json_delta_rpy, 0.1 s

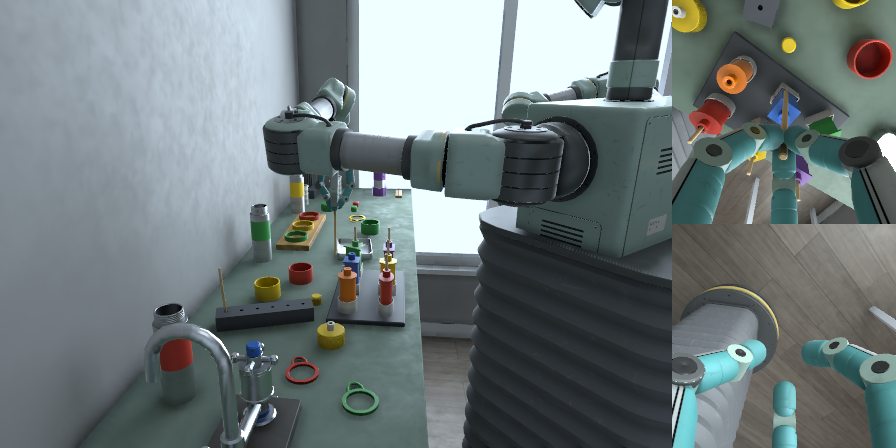R 416 -255 210, -1 0 -100, -38 -93 0, 31, tips 0 -24 147, 20 12 146, -20 12 146. L 533 228 252, -1 2 -100, 89 45 0, 2, tips 0 8 146, 8 -4 147, -8 -5 146. Base. Camera -372 778 546, 81 -50 -31, -53 -85 -2

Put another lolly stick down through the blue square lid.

{"right": {"position": {"x": 0.0, "y": -0.5, "z": -0.1}, "grip": 0.21}, "left": {"position": {"x": -0.8, "y": -9.1, "z": -1.4}, "grip": 0.00}}
